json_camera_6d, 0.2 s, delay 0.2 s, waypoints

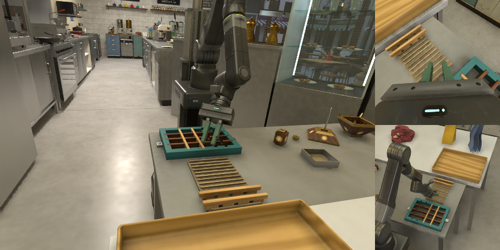R 69 50 718, -32 90 -30, -91 -21 36, 23. Base. Camera 396, 6 -92 -39
{"arm": {"position": [0.069, 0.050, 0.718], "rotation": [-0.260, -0.383, -0.886, -0.912, -0.205, 0.356], "gripper": 0.023}, "base": [0.000, 0.000, 0.000]}

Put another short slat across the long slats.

{"arm": {"position": [0.073, 0.065, 0.688], "rotation": [-0.367, -0.406, -0.837, -0.831, -0.261, 0.491], "gripper": 0.023}, "base": [0.001, 0.000, 0.000]}
